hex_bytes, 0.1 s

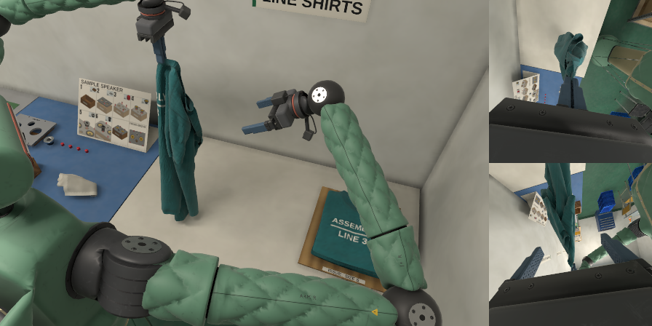R 27 619 783, -81 50 30, -34 0 -94, 110. L -235 518 921, 0 100 1, -34 0 -94, 2. Base. Camera 2059, 0 72 70, 100 0 0

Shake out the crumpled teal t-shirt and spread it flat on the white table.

800800800800800800000800800800800800800F42800800800
